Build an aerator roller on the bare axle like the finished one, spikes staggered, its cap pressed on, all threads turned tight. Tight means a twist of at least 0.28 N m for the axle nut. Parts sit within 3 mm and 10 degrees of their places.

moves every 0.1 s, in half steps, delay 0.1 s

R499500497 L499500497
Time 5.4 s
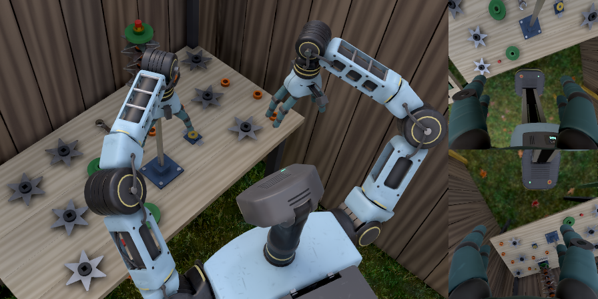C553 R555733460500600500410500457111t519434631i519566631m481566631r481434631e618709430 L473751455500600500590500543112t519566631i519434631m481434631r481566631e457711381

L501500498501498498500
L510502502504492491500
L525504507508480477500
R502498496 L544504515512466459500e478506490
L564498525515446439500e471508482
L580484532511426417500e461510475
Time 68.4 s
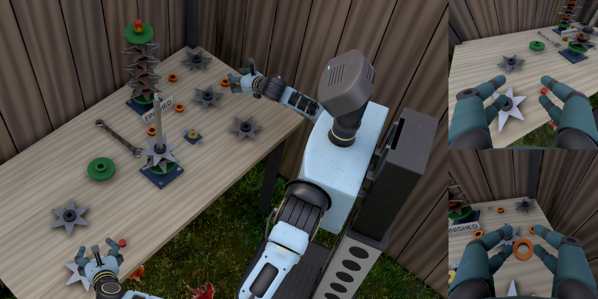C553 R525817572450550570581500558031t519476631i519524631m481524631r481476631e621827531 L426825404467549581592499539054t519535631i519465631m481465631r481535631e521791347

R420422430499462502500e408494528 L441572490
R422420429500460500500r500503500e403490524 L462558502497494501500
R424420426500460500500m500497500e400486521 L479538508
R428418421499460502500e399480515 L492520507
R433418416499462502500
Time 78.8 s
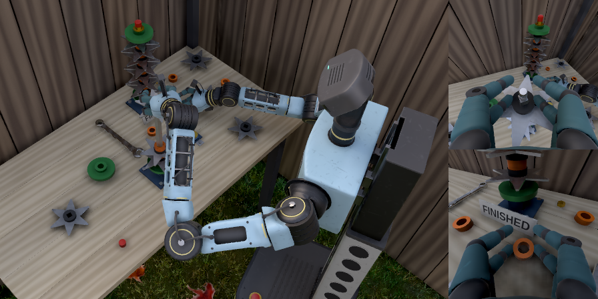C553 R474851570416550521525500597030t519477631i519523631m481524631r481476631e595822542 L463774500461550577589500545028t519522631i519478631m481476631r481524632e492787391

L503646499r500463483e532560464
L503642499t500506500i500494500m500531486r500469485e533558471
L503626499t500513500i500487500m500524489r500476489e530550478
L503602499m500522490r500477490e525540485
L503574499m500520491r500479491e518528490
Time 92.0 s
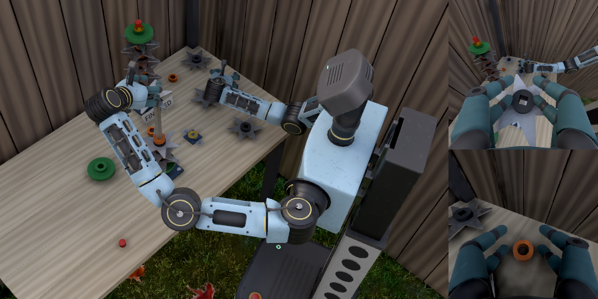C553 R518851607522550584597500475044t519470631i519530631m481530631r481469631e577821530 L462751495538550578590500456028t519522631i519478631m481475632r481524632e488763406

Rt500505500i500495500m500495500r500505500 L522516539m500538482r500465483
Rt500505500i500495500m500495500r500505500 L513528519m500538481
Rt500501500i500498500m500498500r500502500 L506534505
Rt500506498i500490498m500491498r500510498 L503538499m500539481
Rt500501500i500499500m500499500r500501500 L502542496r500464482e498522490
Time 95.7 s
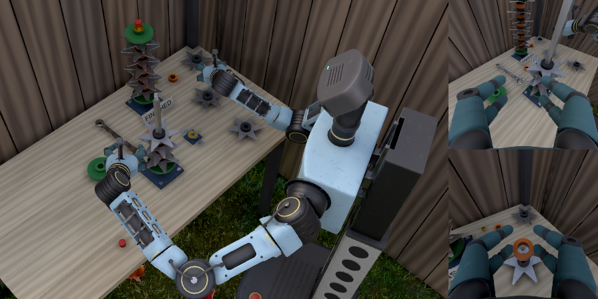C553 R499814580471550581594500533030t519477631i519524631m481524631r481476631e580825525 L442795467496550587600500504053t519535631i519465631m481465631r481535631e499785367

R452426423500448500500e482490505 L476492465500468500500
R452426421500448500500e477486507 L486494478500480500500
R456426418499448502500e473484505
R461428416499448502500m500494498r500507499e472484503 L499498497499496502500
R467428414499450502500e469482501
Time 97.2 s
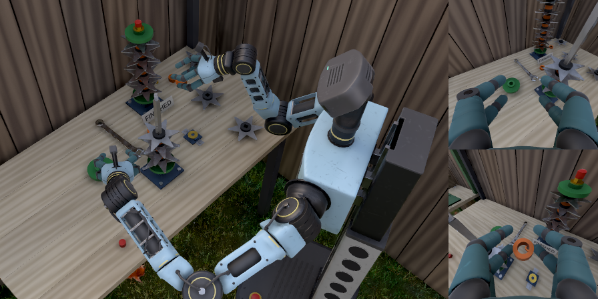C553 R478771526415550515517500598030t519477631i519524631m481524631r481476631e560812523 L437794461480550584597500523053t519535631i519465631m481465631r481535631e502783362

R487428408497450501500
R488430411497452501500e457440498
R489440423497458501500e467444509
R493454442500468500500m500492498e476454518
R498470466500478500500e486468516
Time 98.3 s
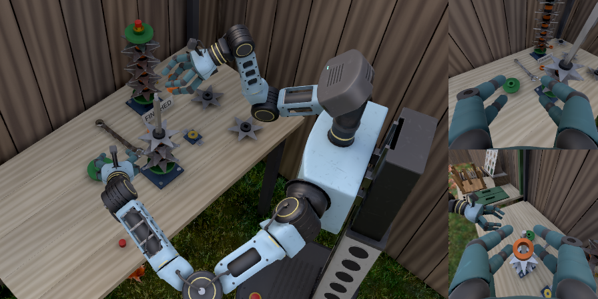C553 R475753501417550477473500596030t519477631i519524631m481524631r481476631e548796523 L437793461480550584597500523053t519535631i519465631m481465631r481535631e502783362

R489500499
R476500495
R454502490
R439504485
R445510486m500491498
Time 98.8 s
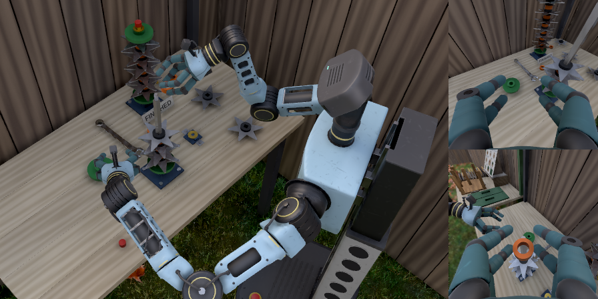C553 R468754500417551477473500596030t519477631i519524631m481524631r481476631e547794522 L437794461480550584597500523053t519535631i519465631m481465631r481535631e502783362

R463518490
R482528496499500502500
R494534499
R500540500
R502542501
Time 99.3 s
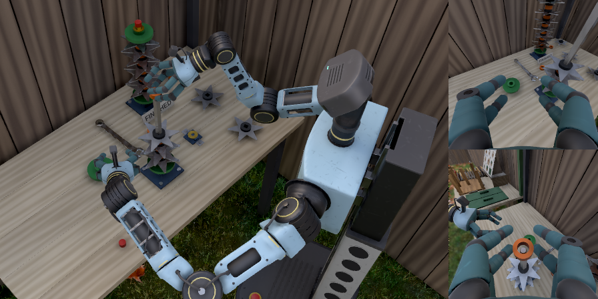C553 R462759498417550477473500596030t519477631i519524631m481524631r481476631e548797521 L437793461480550584597500523053t519535631i519465631m481465631r481535631e502783362

R504552502
R504564502r500509498
R504586502
R502608501
R502624501
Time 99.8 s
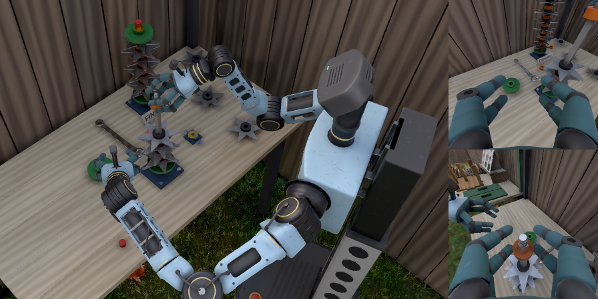C553 R462774498416550477473500596030t519477631i519524631m481523631r481476631e555807520 L437793461480550584597500522053t519535631i519465631m481465631r481535631e502783362

R504628502
R504612500e559554501
R504590502t500494500i500505500m500497498r500504498
R502564501t500490500i500509500m500503499r500498499
R503544499i500509500m500505499r500496499
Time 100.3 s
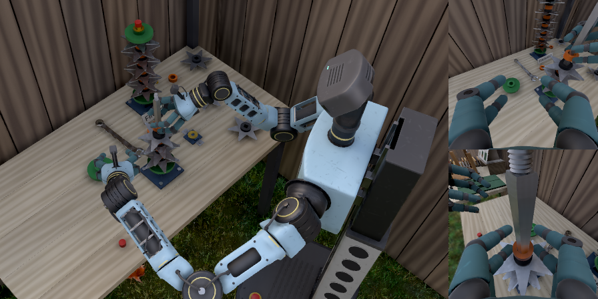C553 R462796498416550477473500596038t519472631i519527631m481524631r481475631e566818520 L437794461480550584597500522053t519535631i519465631m481465631r481535631e502783362

R503524499m500506499r500495499
Rm500506500r500494500
R504502502m500505501r500495501
Rm500504501r500496501
hold
hold
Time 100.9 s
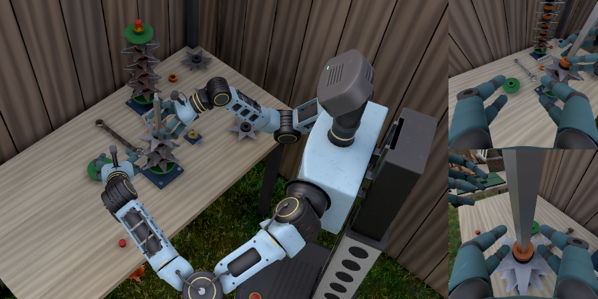C553 R462799498417550477473500596049t519467631i519533631m481533631r481468631e568819520 L437794461480550584597500523053t519535631i519465631m481465631r481535631e502783362

hold
R515496505t500498500i500502500m500502500r500497500
R531492510
R556486517i500502500m500502500
R580482523
R597486529500494500500
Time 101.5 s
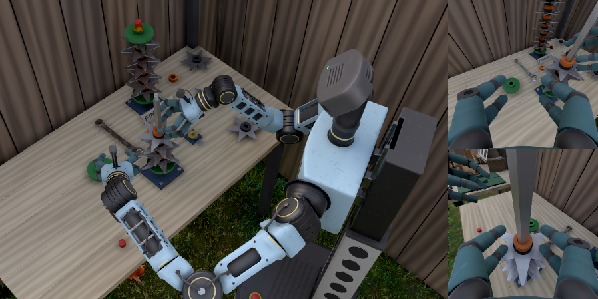C553 R470798500416550477473500596053t519465631i519534631m481534631r481465631e572822521 L437794461480550584597500522053t519535631i519465631m481465631r481535631e502783362

R606496533500488500500
R611514537500476500500
R611530542500468500500
R612544544501460498500
R610552548501456498500
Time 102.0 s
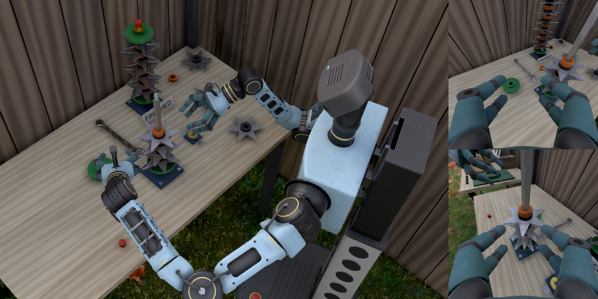C553 R489800507420550466461500592053t519465631i519535631m481535631r481465631e585826526 L437793461480550584597500522053t519535631i519465631m481465631r481535631e502783362

R609556550500454500500
R605558554500454500500
R600558561500454500500
R594558569500452500500
R588556577500452500500
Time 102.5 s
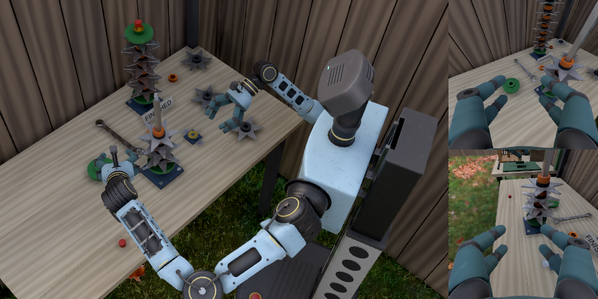C553 R513813519437550441432500573053t519465631i519535631m481535631r481465631e610827534 L438793461480550584597500522053t519535631i519465631m481465631r481535631e502783362

R583556584498452499500e530480536
R575556591498452499500e515476544
R571558596500452500500e514458566
R565556598500454500500e517438587 L503498499
R563556599500456500500e515424597
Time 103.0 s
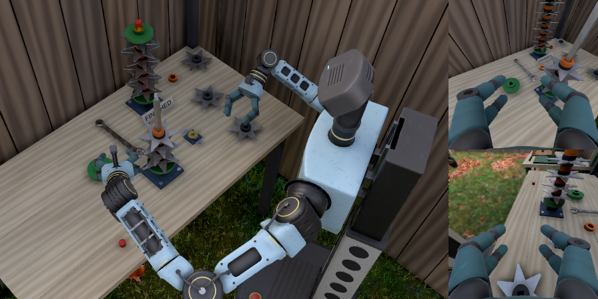C553 R528825537460550423411500546053t519465631i519535631m481535631r481465631e615820545 L437793461480550584597500523053t519535631i519465631m481465631r481535631e502783362

R554558588500460500500e507424587
R545558571500466500500e495436568
R528552544503478499500e494454546
R516542518503488499500e496476523
R507528503
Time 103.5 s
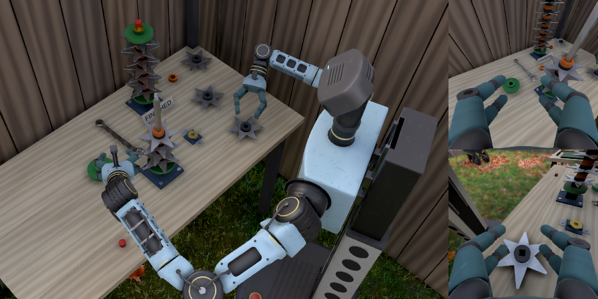C553 R536836549477549416404500526053t519465631i519535631m481535631r481465631e616810557 L438793461480550584597500523053t519535631i519465631m481465631r481535631e502783362

hold
hold
hold
hold
R500510491
R499522484
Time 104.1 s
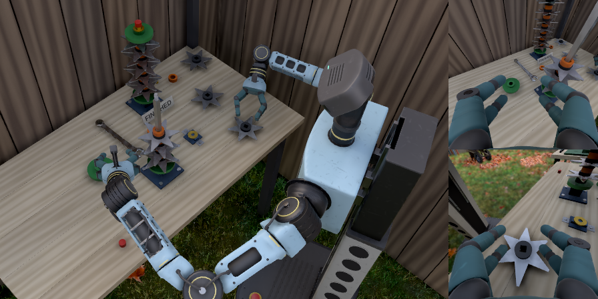C553 R537838550478550416403500525053t519465631i519535631m481535631r481465631e616808558 L438793461480550584597500523053t519535631i519465631m481465631r481535631e502783362

R498536479
R497544477
R499544484
R501536489
R502522496
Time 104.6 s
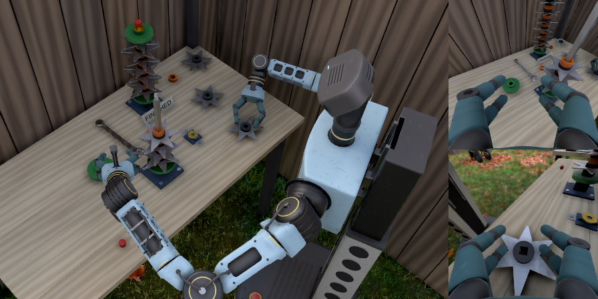C553 R536846546478550416403500525053t519465631i519535631m481535631r481465631e615811556 L438793461480550584597500523053t519535631i519465631m481465631r481535631e502783362

hold
hold
Rt500506500i500494500m500494500r500506500
R501500498t500512500i500488500m500488500r500512500
Rt500512500i500488500m500488500r500512500
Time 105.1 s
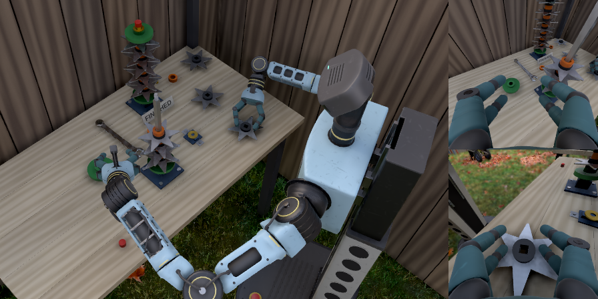C553 R536848546478550416403500525048t519468631i519533631m481533631r481467631e615812555 L438793461480550584597500523053t519535631i519465631m481465631r481535631e502783362

Rt500504499i500494499m500494499r500506499
Rt500505499i500491498m500490498r500510498
Rt500504498i500492497m500489497r500510497
Rt500508498i500489497m500486497r500513497
Rt500506498i500491497m500485496r500514496
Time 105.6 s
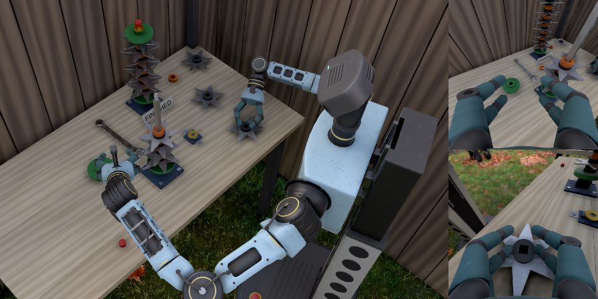C553 R536848546478550416403500525021t519480630i519517629m481526631r481475631e615812555 L438793461480550584597500523053t519535631i519465631m481465631r481535631e502783362

Rt500505499i500493498m500484496r500515496
Rt500504499i500494498m500483495r500516495
Rt500494502i500510503m500496500r500503500
Ri500511504m500495500r500504500
Rm500494500
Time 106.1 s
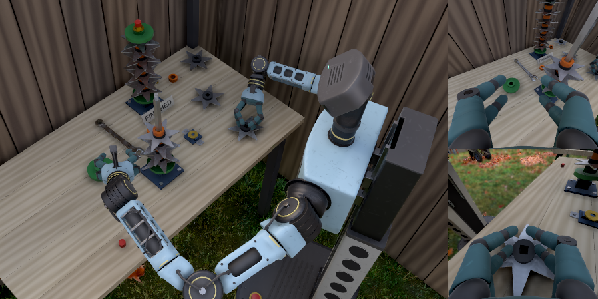C553 R536848546478550416403500525015t519482629i519514628m481526631r481475631e615812555 L438793461480550584597500523053t519535631i519465631m481465631r481535631e502783362

Rt500497501m500493500r500505500
Rm500492500r500506500
Rm500492499r500507499
Rm500491498
Rm500491498r500509498
Rm500490498
R500494500m500490497r500510498
R500480500m500489497r500511498
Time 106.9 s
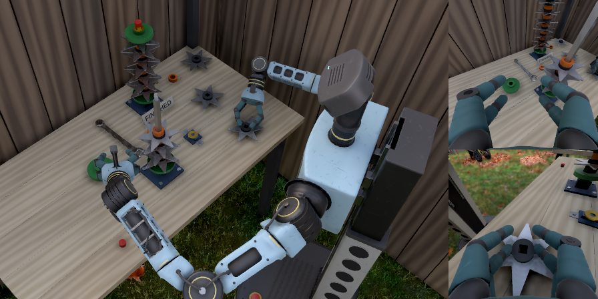C553 R536848546478550416403500525028t519478631i519522631m481525632r481474632e615812555 L438793461480550584597500523053t519535631i519465631m481465631r481535631e502783362

R499456497r500512497
R494428495m500489497
R483410490500504500500m500488496r500513496
R466398482500506500500r500514496
R452392476499508502500m500487496r500514496
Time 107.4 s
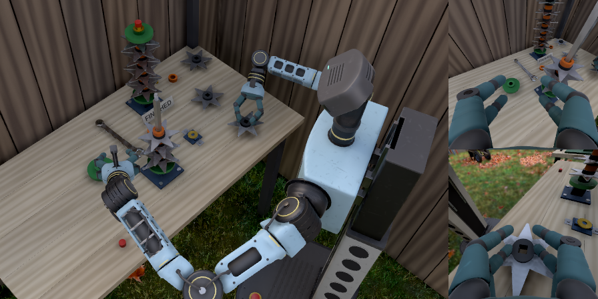C553 R535839545478550416403500526028t519478631i519522631m481525632r481474632e616810557 L438793461480550584597500523053t519535631i519465631m481465631r481535631e502783362

R438388467499510502500r500515496
R431386464499512502500m500486496
R425384461497512501500m500485496r500516495
R425384461497512501500
R423384461499514502500m500484495r500517495
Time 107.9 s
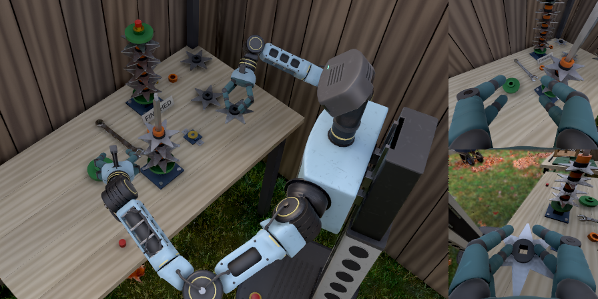C553 R522816539472551418405500532028t519478631i519522631m481525632r481475632e608807560 L438793461480550584597500523053t519535631i519465631m481465631r481535631e502783362

R425386461500514500500
R423386461500514500500m500483495r500518494
R423386461499514502500
R423384462499514502500m500482494
R425384461499514502500m500481494r500519494
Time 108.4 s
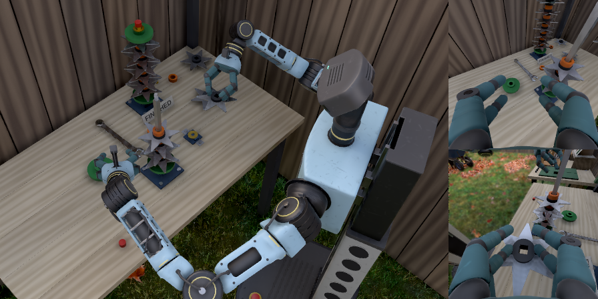C553 R506793531465551421409501541028t519478631i519522631m481525632r481475632e591802561 L438793461480550584597500523053t519535631i519465631m481465631r481535631e502783362

R425384461499514502500
R423384461499514502500m500480494r500520493
R423386461499514502500
R425388461499514502500m500479493r500521493
R427390462499512502500
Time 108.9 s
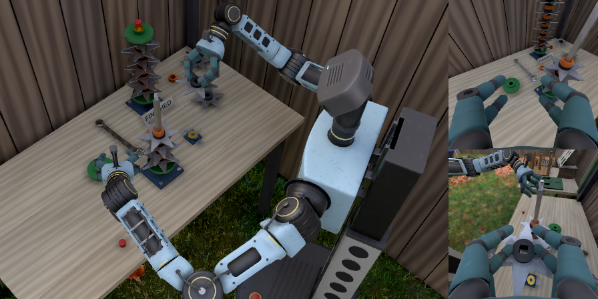C553 R488767523457551425413501550028t519478631i519522631m481525632r481475632e568787558 L438793461480550584597500523053t519535631i519465631m481465631r481535631e502783362

R437404469499512502500r500521492
R454428477m500478492r500522492
R472454485m500477492
R487476494499504502500r500523492
Rm500476492
